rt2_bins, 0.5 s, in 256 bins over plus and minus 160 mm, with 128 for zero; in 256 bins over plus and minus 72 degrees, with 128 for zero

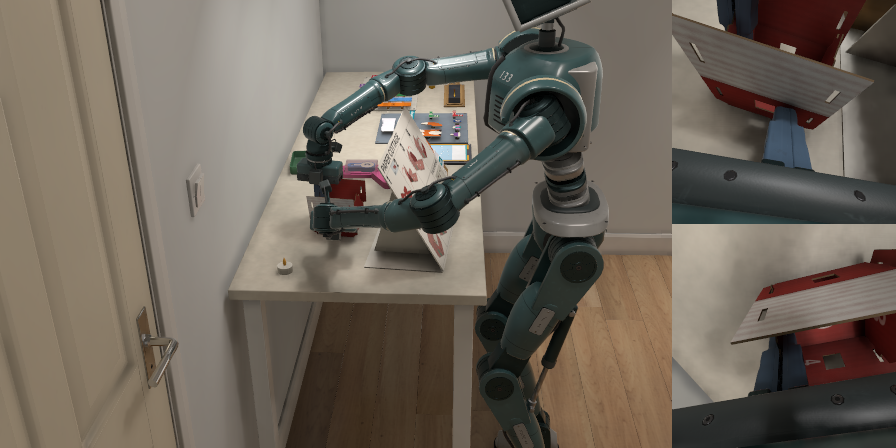R 581 -2 905, 2 -1 -100, -98 17 -2, 1. L 522 81 890, -2 -86 -51, -100 3 -1, 0. Base. Camera 238 2010 1871, 13 -88 -45, -99 -13 -5

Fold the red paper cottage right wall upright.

0 128 128 128 128 128 128 248 126 117 126 128 128 128 255 128 128 128
